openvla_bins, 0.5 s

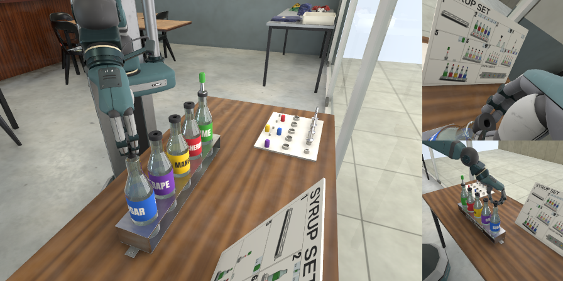R -153 4 470, 1 84 54, 29 51 -81, 22, tips 15 28 124, 24 65 126, 7 65 125. Base. Camera 506, -1 -84 -54

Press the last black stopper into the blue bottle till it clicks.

127 141 136 128 128 128 18 128 128 128 128 128 128 128 128 128 128 128 128
